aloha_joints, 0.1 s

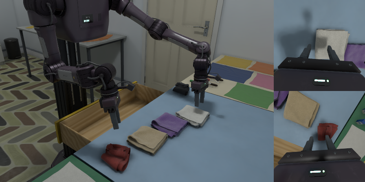R joints -1 -4 8 108 -33 -93 -9, 481 -219 912, 25 0 -97, 54 -83 14, 42. L joints 53 24 -43 37 -67 -36 77, 632 267 849, 14 -9 -99, -2 -100 9, 57. Torso joints 832. Base. Camera 984 -766 1425, -53 72 -45, 80 60 2
[0.928, 0.414, -0.744, 0.650, -1.163, -0.623, 1.345, 0.52, -0.015, -0.064, 0.137, 1.888, -0.582, -1.622, -0.158, 0.38, 0.832, 0.000, 0.000, 0.000]

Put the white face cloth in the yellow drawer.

[0.938, 0.384, -0.755, 0.552, -1.118, -0.594, 1.278, 0.49, -0.015, -0.064, 0.137, 1.887, -0.582, -1.622, -0.158, 0.38, 0.831, 0.000, 0.000, 0.000]
